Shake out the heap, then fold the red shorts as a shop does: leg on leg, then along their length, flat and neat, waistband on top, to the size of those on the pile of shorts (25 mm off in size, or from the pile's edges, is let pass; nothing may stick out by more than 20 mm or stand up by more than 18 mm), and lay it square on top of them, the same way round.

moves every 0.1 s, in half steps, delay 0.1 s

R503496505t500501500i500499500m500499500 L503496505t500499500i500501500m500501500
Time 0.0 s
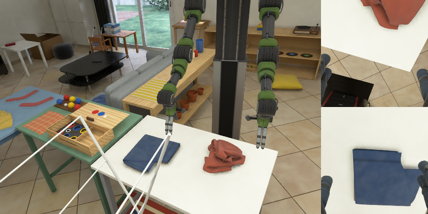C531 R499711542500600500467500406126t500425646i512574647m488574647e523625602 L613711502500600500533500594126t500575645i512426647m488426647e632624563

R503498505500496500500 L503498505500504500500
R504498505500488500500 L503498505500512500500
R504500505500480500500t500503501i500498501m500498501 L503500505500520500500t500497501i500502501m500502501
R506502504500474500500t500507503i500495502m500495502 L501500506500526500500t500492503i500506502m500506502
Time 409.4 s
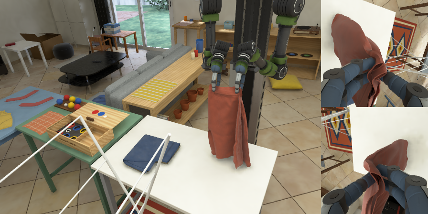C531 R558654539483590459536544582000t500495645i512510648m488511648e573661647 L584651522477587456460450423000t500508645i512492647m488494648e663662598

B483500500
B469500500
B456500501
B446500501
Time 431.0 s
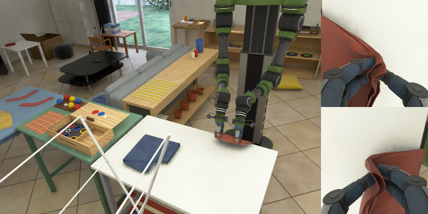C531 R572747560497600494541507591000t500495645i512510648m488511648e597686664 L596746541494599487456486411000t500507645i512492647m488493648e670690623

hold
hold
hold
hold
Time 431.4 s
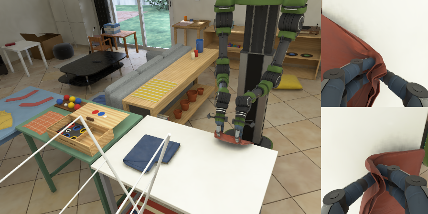C531 R572747560497600493541507591000t500495645i512510648m488511648e597686664 L596746540494599488456486411000t500507645i512492647m488493648e669690623

hold
hold
hold
B503500500
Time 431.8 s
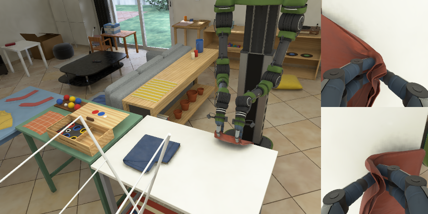C531 R572747560497600493541507591000t500495645i512510648m488511648e597686664 L596745540494599488456486411000t500507645i512492647m488493648e669690623

R499498503 B510500500
B519500500
B528500500
B537500500
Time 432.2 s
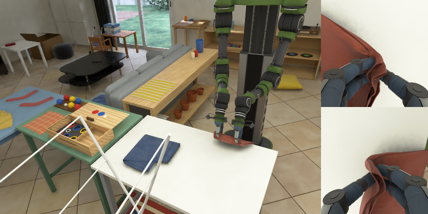C531 R569747556497600493541507591000t500495645i512510648m488511648e595686661 L593745537494599487456486411000t500507645i512492647m488493648e667689620

B544500501
B548500501
L501498502 B551500501
B553499500
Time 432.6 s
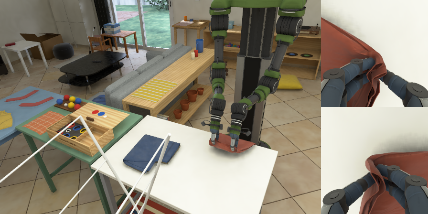C531 R558748537497600494541507591000t500495645i512510648m488511648e583686641 L582746518494599488456486411000t500507645i512492647m488493648e655689601

B554499500
B553500500
B550500501
B544500501
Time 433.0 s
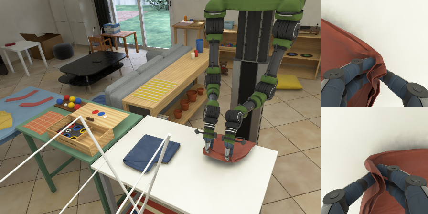C531 R546748518497600493541507591000t500495645i512510648m488511648e571686623 L570746499494599488456486411000t500507645i512492647m488493648e643689582

B538500500
B531500500
B523500500
B514500500
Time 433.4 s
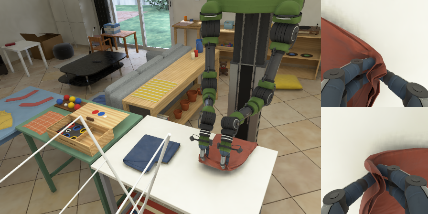C531 R539748506497600494541507591000t500495645i512510648m488511648e564687612 L563746487494599488456486411000t500507645i512492647m488493648e637690571

hold
hold
hold
hold
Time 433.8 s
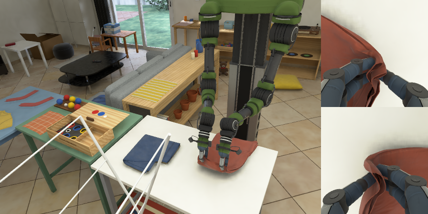C531 R538747506497600493541507591000t500495645i512510648m488511648e563687611 L562745487494599487456486411000t500507645i512492647m488493648e636690570

hold
hold
hold
hold
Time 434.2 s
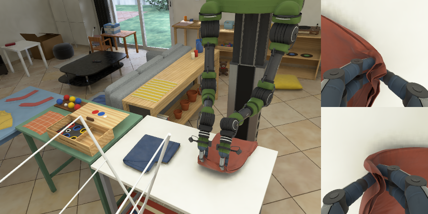C531 R538748505497600493541507591000t500495645i512510648m488511648e563686610 L562746486494599488456486411000t500507645i512492647m488493648e636689569

hold
hold
hold
hold
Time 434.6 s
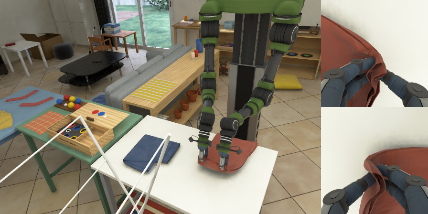C531 R538747506497600493541507591000t500495645i512510648m488511648e563686610 L562745487494599487456486411000t500507645i512492647m488493648e636690569

L501498502
R501498502 L501498502
hold
hold
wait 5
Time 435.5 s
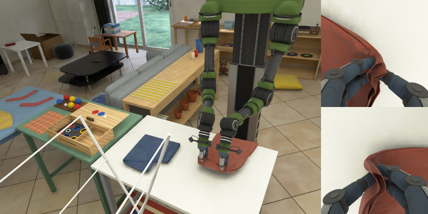C531 R538747505497600493541507591000t500495645i512510648m488511648e563686610 L562745487494599487456486411000t500507645i512492647m488493648e635689569

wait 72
R492498493496500502500 L494496492496500502500
R483496483495500503500 L485496483495500503500
R474492472493500503500 L476492472493500503500
R470490468491500504500 L471490465491500504500
R467486462489500505500 L469486462489500505500
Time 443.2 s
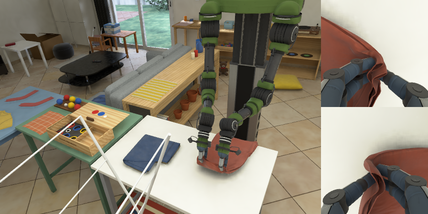C531 R536747503496600491541510591000t500495645i512510648m488511648e562685608 L560745484493599485456483412000t500507645i512492647m488493648e633688567

R464482461487500506500 L466484461487500506500
R464480461487500506500 L466480461487500506500
R465476463487500506500 L466478461487500506500
R467474462487500506500 L469474462487500506500
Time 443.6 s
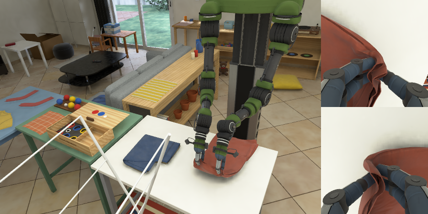C531 R530745496493599485540516590000t500495645i512510648m488511648e560682604 L554743477490597479457477413000t500507645i512492647m488493648e629685564

R468470464487500506500 L470470463487500506500
R469464466487500506500 L471466467487500506500
R470460470487500506500 L471460467487500506500
R471454471487498506500 L475456470487500506500
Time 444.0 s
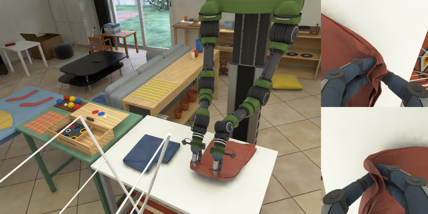C531 R525740490491597479540523589000t500495645i512510648m488511648e558680601 L549739471487595473458470414000t500507645i512492647m488493648e626682561

R474452472489498505500 L477452473487500506500
R477450475489498505500 L480450476489500505500
R482450480489498505500 L484452479489500505500
R483452483491498504500 L484452481491500504500
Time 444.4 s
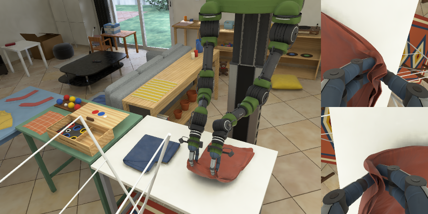C531 R521733485488595473538530587000t500495645i512510648m488511648e557678600 L545732467484593468458464417000t500507645i512492647m488493648e624680559

R485456487493500503500 L486456484491500504500
R489468492495500503500 L491468491
hold
L500492500
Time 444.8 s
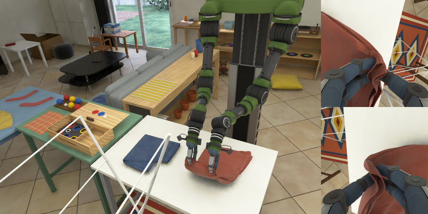C531 R519728483487594469538533586000t500495645i512510648m488511648e556678599 L543726464482592464459460418000t500507645i512492647m488493648e623679559

hold
hold
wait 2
R505486511496500502500 L508488512496500502500
R509476520495500503500 L512478521495500503500
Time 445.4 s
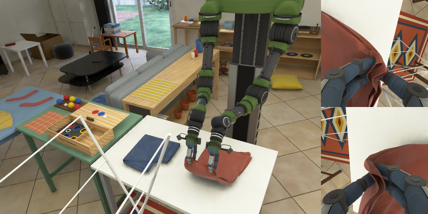C531 R519727483486594469537534586000t500495645i512510648m488511648e556678600 L543725464482591464459459418000t500507645i512492647m488493648e623679559

R514466529493500503500 L517468532493500503500
R516462534491500504500 L520462537491500504500
R517460541491500504500 L522462543491500504500
R518462543491500504500 L524464546491498504500
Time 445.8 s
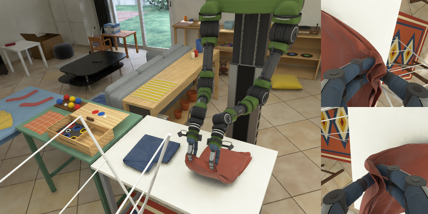C531 R520723487485592465537538585000t500495645i512510648m488511648e558683606 L545721468480590460460456420000t500507645i512492647m488493648e628684564

R519462544491500504500 L525464548489498505500
R522462547489500505500 L526466550489498505500
R524464551489498505500 L527468554487500506500
R525466554487498506500 L529470557487500506500
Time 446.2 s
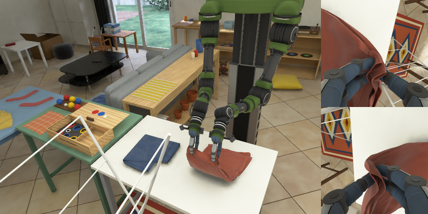C531 R523717493483590460536543583000t500495645i512510648m488511648e561688614 L548716475478587456462450422000t500507645i512492647m488493648e633689571

R527468558487498506500 L530472563487500506500
R528468560487498506500 L532474564487498506500
R528470564486498504500 L532476569487498506500
R530472568486498504500 L533478571487498506500
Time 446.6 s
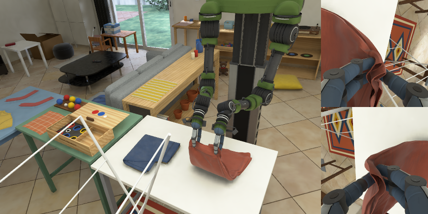C531 R527712501480587454534550580000t500495645i512510648m488511648e564693624 L553712484475583450464444425000t500507645i512492647m488493648e641694579

R530476570486498504500 L534482572487498506500
R533480571487498506500 L535484574487498506500
R533486571487498506500 L537490575487498506500
R533494571487498506500 L537496575489498505500
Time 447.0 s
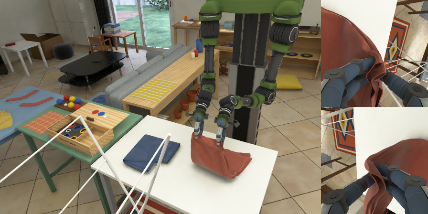C531 R532709511479583448532556577000t500495645i512510648m488511648e568697637 L558709495473579444466438429000t500507645i512492647m488493648e649697587

R533506571489500505500 L537506575489498505500
R533516571489500505500 L537514573491498504500
R533526571489500505500 L537522573491498504500
R535532570491498504500 L537528573491498504500
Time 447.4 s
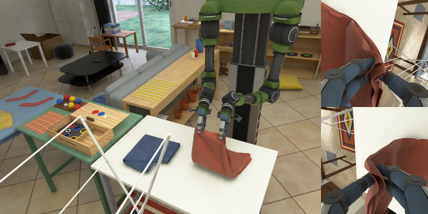C531 R537709522477579443530562573000t500495645i512510648m488511648e571699651 L563710506472575440469433432000t500507645i512492647m488493648e659699595

R534538568491498504500 L537534573491498504500
R533540566490498502500 L536538572491498504500
R532544564490498502500 L534540568491498504500
R531544563490498502500 L533542566491500504500
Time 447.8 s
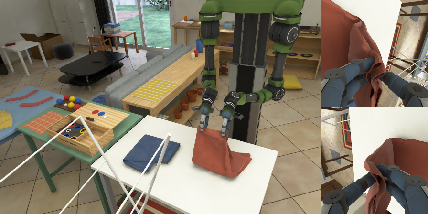C531 R542715532476575439528566570000t500495645i512510648m488511648e573699664 L569715517471571436471430435000t500507645i512492647m488493648e670699600

R530542559491498504500 L531542563491500504500
R529542557491498504500 L531542561490500502500
R528544555493498503500 L530542559490500502500
R525546553493498503500 L529542557493500503500
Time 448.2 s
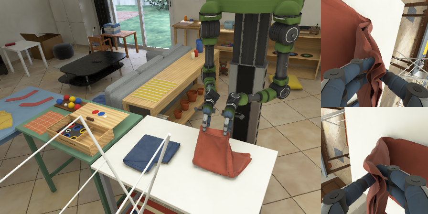C531 R546722541475572435526570567000t500495645i512510648m488511648e574697676 L574721527469567433473426439000t500507645i512492647m488493648e679698602

R524546551 L527544554493500503500
R523546549493498503500 L526544552493500503500
R522546547 L526546550
R522546543492498502500 L524546546495500503500
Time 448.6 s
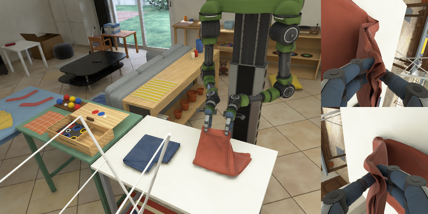C531 R550729548474569433525572565000t500495645i512510648m488510647e573695684 L578728535468564430474423442000t500507645i512492647m488493648e685697602

R521546541 L523546544495500503500
R520546537494500501500 L521546541495500503500
R519542535495500503500 L520546537495500503500
R517542532493500503500 L519544535495500503500
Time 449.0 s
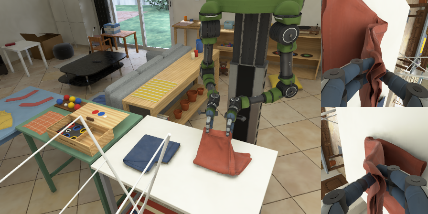C531 R553736554474567431524574563000t500495645i512510648m488510647e573694688 L581735541468562428475421444000t500507645i512492647m488494648e687697601

R514540531 L517542532495500503500
R513536527495498503500 L514538531
R509526520 L510526522496500502500
L506514513
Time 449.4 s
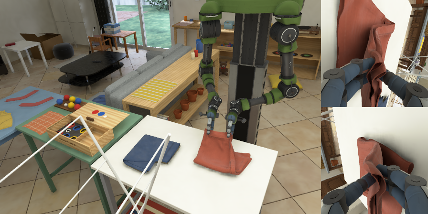C531 R555742558473565429523576561000t500495645i512510648m488510647e571693691 L583741546467559427476420446000t500507645i512492647m488494648e688697599

hold
hold
hold
hold
hold
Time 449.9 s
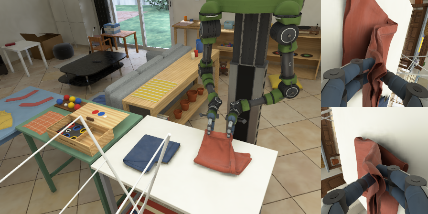C531 R556744560473564428522577560000t500495645i512510648m488510647e570693692 L584743547466559426476419447000t500507645i512492647m488494648e688697598

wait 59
R499484489502502499500 L499486489502500499500
R497466479504502500500 L496472478504500500500
R496448467506502499500 L493456466506500499500
R496438462507502501500 L492446460509500500500
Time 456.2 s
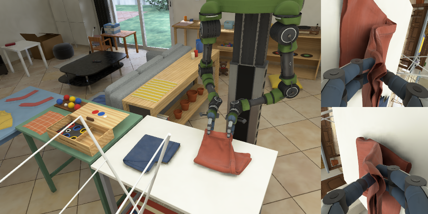C531 R555741558473565429523576561000t500495645i512510648m488510647e570693691 L584741545467560427476420445000t500507645i512492647m488494648e689696599

R496428458509502500500 L492438455509500500500
R498420457510500502500 L491430453509500500500
R498414459512500501500 L493424452509500500500
R499410461512500501500 L494420454509500500500
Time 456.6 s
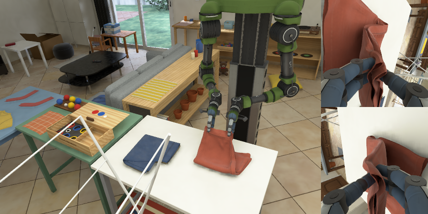C531 R554729551472569433523572565000t500495645i512510648m488511647e571695685 L582731538467564431476423441000t500507645i512492647m488494648e689696603

R503408463512502501500 L498416457512500501500
R504406467512502501500 L499414461512500501500
R508404470513500500500 L501412464512500501500
R510402473513500500500 L504410465511500499500
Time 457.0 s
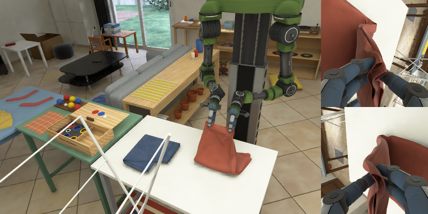C531 R554715545471573438524568569000t500495645i512510648m488511648e571697677 L581718531467569435476427436000t500507645i512492647m488493648e686697605

R511400475513500500500 L504408467511500499500
R511400477512500501500 L506408471511500499500
R512402479511500499500 L508410474511500499500
R513406481511500499500 L509412476511498499500
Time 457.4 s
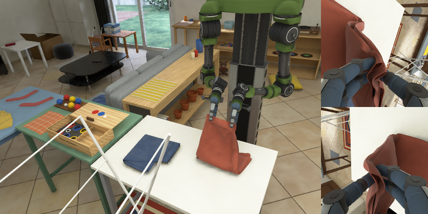C531 R556700541471577443524563573000t500495645i512510648m488511648e572699666 L582704526467573440475432431000t500507645i512492647m488493648e681698605

R513410485511500499500 L510416480508498498500
R515416489511500499500 L511422482508500498500
R514422491509500500500 L511428486508500498500
R513430494509500500500 L510436489508500498500
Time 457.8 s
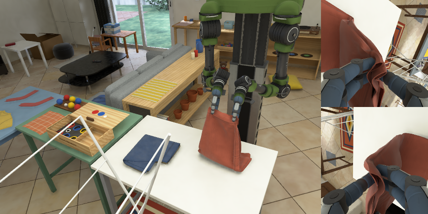C531 R558687539471580448525559577000t500495645i512510648m488511648e572699654 L583692523468576443475435428000t500507645i512492647m488493648e675699603

R508450498 L508454494
hold
hold
R502494504
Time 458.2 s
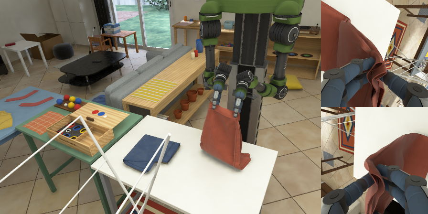C531 R559681538471582450525557578000t500495645i512510648m488511648e573699648 L584687522468577445475437426000t500507645i512492647m488493648e671699601

hold
hold
hold
R499496503 L503496501
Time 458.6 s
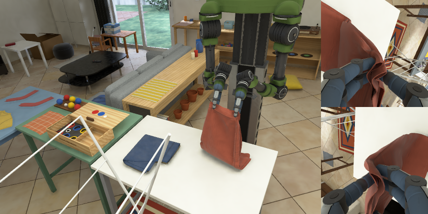C531 R559681538471582450525557579000t500495645i512510648m488511648e573699647 L584687522468577445475437426000t500507645i512492647m488493648e671699601

R499486503e500488500 L501488502e500488500
R499472503e500474500 L501472502e500474500
R500454504e500458500 L501456502e500458500
R500440504e500448496 L501442502e496448497
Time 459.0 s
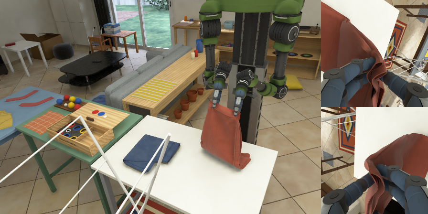C531 R559678538471582450525557579000t500495645i512510648m488511648e573696647 L584683522468577445475437426000t500507645i512492647m488493648e671696601

R502432504e501442493 L503434501e495444498
R501430502e501440493 L503432501e494442496
R501434502e500440496 L503436501e497442499
R499438503e500442500 L501438502e497442499
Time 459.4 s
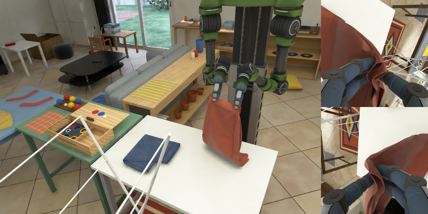C531 R559669538471582450525557579000t500495645i512510648m488511648e573689646 L584674522468577445475437426000t500507645i512492647m488493648e670690601

R500440504e500442500 L501440502e500442500
R500442504e499442503 L501444502e501442502
R500440504e500442500 L501442502e500442500
R499442503e501442502 L501444502e500442500
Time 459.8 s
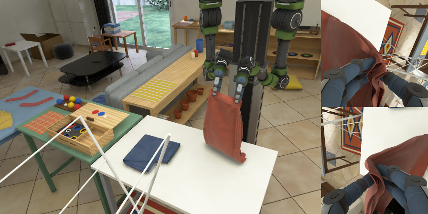C531 R559659538471582450525557579000t500495645i512510648m488511648e573678646 L584664522468577445475437426000t500507645i512492647m488493648e670679601

R499440503e500442500 L501442502e500442500
R499442503e499442503 L503444501e501442502
R502442504e499442503 L503442501e501442502
R502444504e500442504 L503446501e503442501
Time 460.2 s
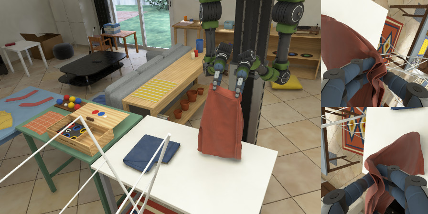C531 R559650538471582450525557579000t500495645i512510648m488511648e573669646 L584655522468577445475437426000t500507645i512492647m488493648e670670601

R502452504e500442509 L501452502e506442504
R500466504e498456510 L502466504e506454504
hold
hold
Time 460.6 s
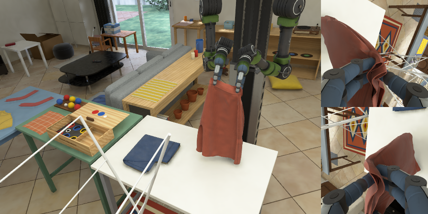C531 R559644538471582450525557579000t500495645i512510648m488511648e573662647 L584649522468577445475438426000t500507645i512492647m488493648e671662601

R499496503
hold
hold
hold
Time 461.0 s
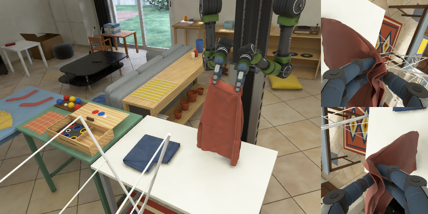C531 R559644538471582450525557579000t500495645i512510648m488511648e573661647 L584649522468578445475438426000t500507645i512492647m488493648e671662601

hold
hold
B495500500
B485500500
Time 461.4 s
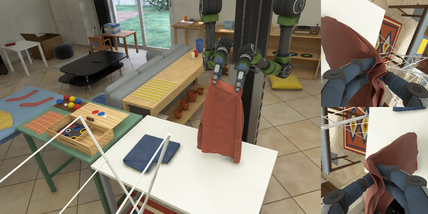C531 R559644538471582450525557579000t500495645i512510648m488511648e573661648 L584649522468578445475438426000t500507645i512492647m488493648e671662602

B471500500
L507494510 B458500499
B448500499
B441501499
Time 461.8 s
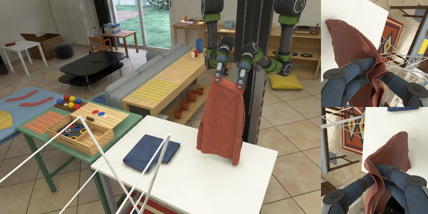C531 R567644551471582450525557579000t500495645i512510648m488511648e582661662 L592649535468578446475438426000t500507645i512492647m488493648e680662615

B436501500
B434500500
B435500500
B440500499
